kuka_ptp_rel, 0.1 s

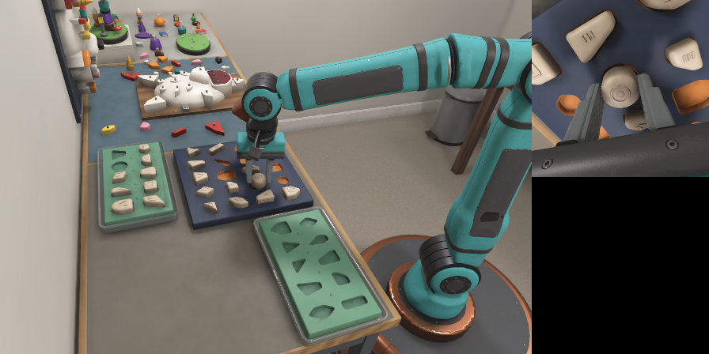R joints 23 -2 110 0 73 80, 573 -222 47, 0 0 -100, 97 -24 -1, 36. Base. Camera 824 493 673, -27 -72 -64, -95 31 6

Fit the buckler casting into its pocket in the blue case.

PTP_REL {A1 0.00, A2 0.03, A3 0.05, A4 0.00, A5 -0.08, A6 0.00}
GRIP(0.1)
